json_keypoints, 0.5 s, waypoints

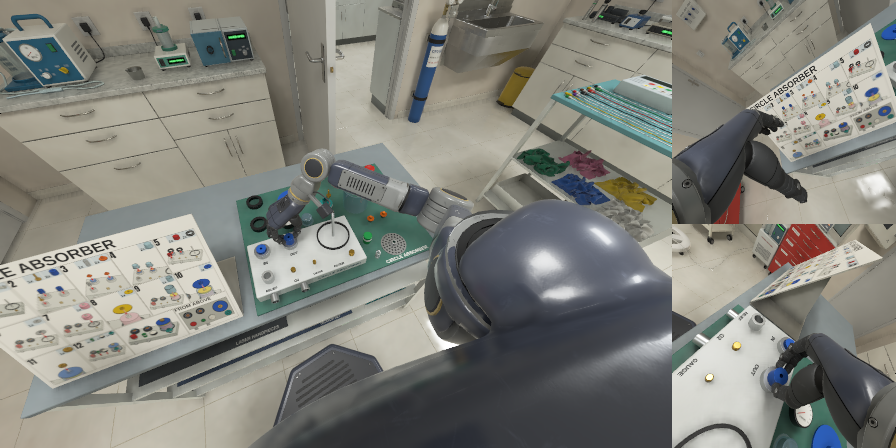R 466 -95 89, 0 0 -100, 11 99 0, 21, tips 15 28 124, 24 64 125, 6 63 125, -10 43 56, -22 41 51. L 319 370 309, 0 0 -100, -100 0 0, 96, tips 15 12 123, 21 -106 124, 4 -106 125, -13 -107 122, -28 -104 102. Base. Head -30 54. Camera 96 -36 630, 51 -30 -81, -50 -86 0
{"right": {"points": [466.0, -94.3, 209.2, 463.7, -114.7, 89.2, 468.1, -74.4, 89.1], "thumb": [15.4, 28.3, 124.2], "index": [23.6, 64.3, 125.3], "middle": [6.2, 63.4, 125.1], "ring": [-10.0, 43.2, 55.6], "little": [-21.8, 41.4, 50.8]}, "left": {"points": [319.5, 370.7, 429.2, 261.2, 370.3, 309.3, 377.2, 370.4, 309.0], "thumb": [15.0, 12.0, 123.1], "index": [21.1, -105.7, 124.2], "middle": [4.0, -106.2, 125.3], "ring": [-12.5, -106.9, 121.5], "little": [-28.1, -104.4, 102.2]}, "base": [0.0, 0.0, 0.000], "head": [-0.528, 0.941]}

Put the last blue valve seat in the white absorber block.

{"right": {"points": [466.1, -94.3, 207.3, 464.6, -107.4, 87.3, 467.4, -81.8, 87.2], "thumb": [15.8, 38.7, 121.8], "index": [23.0, 60.1, 123.9], "middle": [6.1, 57.8, 123.1], "ring": [-10.2, 43.5, 55.4], "little": [-21.4, 41.4, 50.8]}, "left": {"points": [319.4, 370.7, 429.1, 261.2, 370.4, 309.3, 377.2, 370.5, 309.0]}, "base": [-0.1, -0.1, 0.000]}
